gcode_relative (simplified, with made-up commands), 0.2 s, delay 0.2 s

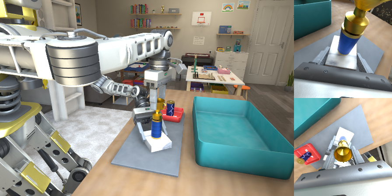R 515 -118 165, 0 0 -100, -57 -82 0, 48. L 511 -105 29, 26 -79 -56, -95 -32 0, 80. Base. Camera 434 -677 384, 7 94 -33, 100 -7 2

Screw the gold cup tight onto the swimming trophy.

T1 G91 G1 X0.0 Y0.0 Z0.0 A0.0 B0.0 C13.1 S78.8
T2 G91 G1 X0.0 Y0.0 Z0.0 A0.0 B0.0 C0.0 S69.4
